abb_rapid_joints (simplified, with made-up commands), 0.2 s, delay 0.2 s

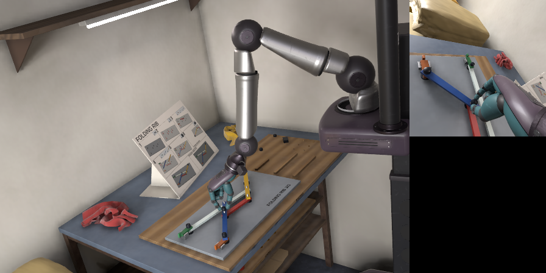R joints -19 61 9 110 6 -28 -14, 476 236 830, 0 0 -100, 88 48 0, 4, tips 15 32 124, 16 59 126, 7 44 69, -10 41 61, -22 40 55. Torso joints 797. Base. Camera -252 1378 1661, 50 -77 -38, -86 -47 -18
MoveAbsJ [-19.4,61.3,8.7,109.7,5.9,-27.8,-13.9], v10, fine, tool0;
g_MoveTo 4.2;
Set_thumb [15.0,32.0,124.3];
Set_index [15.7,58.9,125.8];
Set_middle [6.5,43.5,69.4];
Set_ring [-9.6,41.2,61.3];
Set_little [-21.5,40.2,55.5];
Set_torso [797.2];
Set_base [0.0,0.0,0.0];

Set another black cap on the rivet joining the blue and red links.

MoveAbsJ [-19.4,62.3,8.7,109.2,5.7,-28.4,-13.9], v20, fine, tool0;
g_MoveTo 3.2;
Set_thumb [14.9,31.9,124.3];
Set_middle [6.5,43.4,69.2];
Set_ring [-9.7,41.3,61.2];
Set_little [-21.3,40.2,55.4];
Set_base [-0.1,0.1,0.0];
